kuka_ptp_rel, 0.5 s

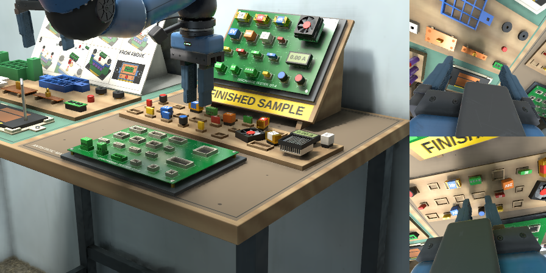R joints -4 23 75 0 -99 12, 574 -181 876, -1 1 -100, -14 -99 0, 29. L joints -5 16 101 0 -111 13, 532 174 956, 9 -1 -100, 14 -99 2, 94. Torso joints 747. Base. Camera -413 -874 1217, 78 53 -33, 56 -83 -2

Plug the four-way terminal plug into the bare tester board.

R: PTP_REL {A1 0.99, A2 6.13, A3 -10.57, A4 -0.05, A5 4.46, A6 -0.63}
